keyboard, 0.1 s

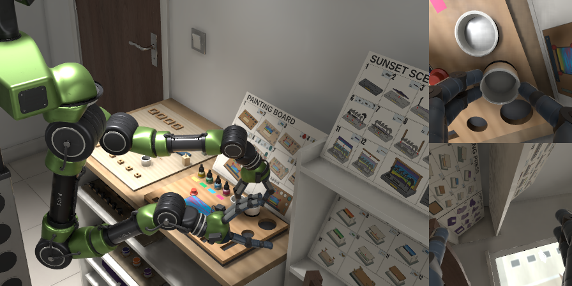R 132 912 1148, 96 -24 -11, -24 -97 2, 126, tips 0 -75 146, 12 74 147, -12 74 147. L 133 1072 1448, -3 100 0, 99 3 16, 42, tips 0 30 145, 12 -29 146, -12 -29 146. Base. Camera 1952, 1 51 86, 100 -1 0

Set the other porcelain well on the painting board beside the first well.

L> f1 x15
